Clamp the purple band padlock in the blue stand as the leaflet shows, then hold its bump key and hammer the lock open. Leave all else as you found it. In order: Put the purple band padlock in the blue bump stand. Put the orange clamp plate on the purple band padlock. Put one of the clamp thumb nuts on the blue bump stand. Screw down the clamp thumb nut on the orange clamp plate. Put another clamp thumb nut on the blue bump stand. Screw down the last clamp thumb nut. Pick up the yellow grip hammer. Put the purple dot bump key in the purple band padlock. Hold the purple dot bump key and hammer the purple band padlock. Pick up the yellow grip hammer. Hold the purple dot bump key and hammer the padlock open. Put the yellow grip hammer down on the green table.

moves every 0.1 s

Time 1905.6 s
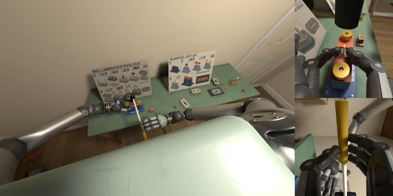C558 R495644290406487467516402493012t500484645i523515646m500513647r477513646e619594295 L472661337589531533534503406010t500514644i523413640m500486646r477412640e378596254 E484558

Lt500507501i500487491r500487491
Lt500505501i500488491r500490492
Lr500493495
Li500494496r500495496
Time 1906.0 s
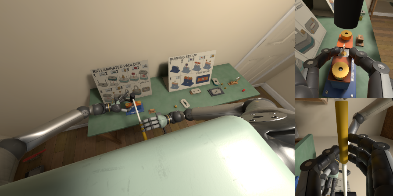C558 R495644290406487467516402493012t500484645i523515646m500513647r477513646e619594295 L472661337589531533534503406016t500519645i523399631m500486646r477400631e378596254 E484558

Lt500501501r500497498
Lt500500501i500499499
Lt500499500r500499499
Lt500498500i500498498
Lt500497500
